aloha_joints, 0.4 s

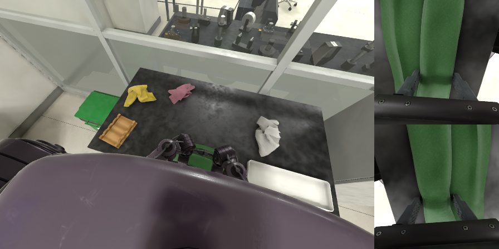R joints -18 11 -30 106 -2 -84 -54, 296 -83 816, 0 0 -100, 100 -4 0, 66. L joints -15 11 -28 104 -22 -85 -39, 301 74 816, 0 0 -100, -100 3 0, 66. Torso joints 867. Base. Head 15 62. Camera 115 16 1558, 45 12 -88, 26 -97 0
[-0.266, 0.192, -0.496, 1.809, -0.388, -1.480, -0.688, 0.60, -0.318, 0.197, -0.528, 1.845, -0.029, -1.469, -0.944, 0.60, 0.867, 0.000, 0.000, 0.000, 0.261, 1.082]

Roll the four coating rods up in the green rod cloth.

[-0.271, 0.184, -0.487, 1.825, -0.393, -1.496, -0.693, 0.60, -0.322, 0.199, -0.526, 1.866, -0.031, -1.486, -0.944, 0.60, 0.867, 0.000, 0.000, 0.000, 0.261, 1.082]
